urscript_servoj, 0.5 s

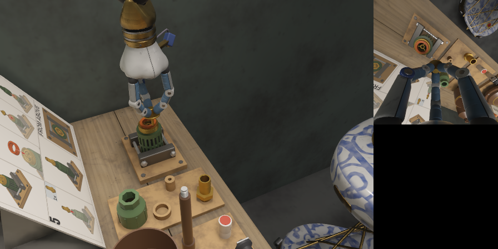R joints 20 37 1 76 -1 68 -126, 574 -177 183, 0 0 -100, -31 95 0, 8, tips 0 -12 147, 10 6 147, -10 6 146. Torso joints 475. Base. Camera 593 383 580, -13 -77 -63, -98 20 -5
servoj([0.3435, 0.6409, 0.0213, 1.3183, -0.0187, 1.1838, -2.2005])
rq_move(241)
set_thumb([0.000, -0.012, 0.147])
set_index([0.010, 0.006, 0.147])
set_middle([-0.010, 0.006, 0.146])
set_torso([0.475])
set_base([0.000, 0.000, 0.0000])

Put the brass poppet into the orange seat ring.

servoj([0.4135, 0.7303, 0.0177, 1.1641, -0.0199, 1.2457, -2.2753])
rq_move(255)
set_thumb([0.000, -0.003, 0.143])
set_index([-0.002, -0.002, 0.140])
set_middle([0.000, 0.000, 0.140])
set_base([0.000, 0.000, 0.0001])
